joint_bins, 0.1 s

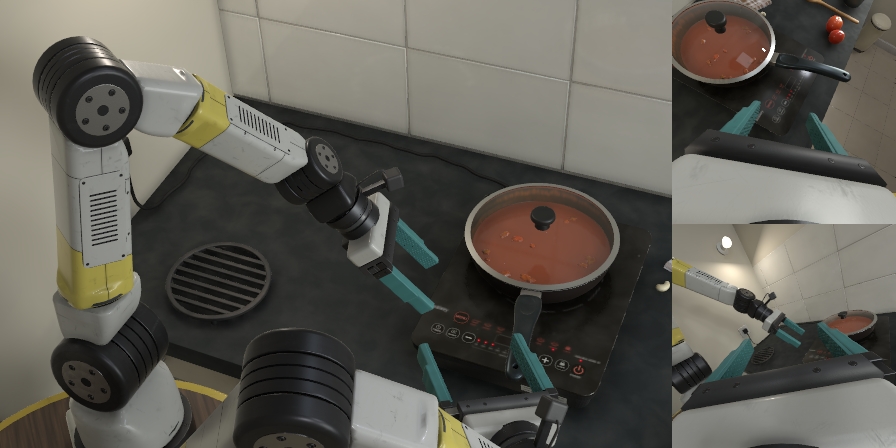R joints 24 19 -1 119 68 92 48, 499 -94 1171, 11 99 -7, 98 -12 -17, 110. L joints -43 5 -53 134 60 21 87, 543 155 1035, 54 -28 -80, -46 -89 0, 80. Camera 109 -889 2240, 20 69 -69, 94 -34 -7

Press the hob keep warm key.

128 128 128 128 128 128 128 255 128 128 128 128 128 128 128 185
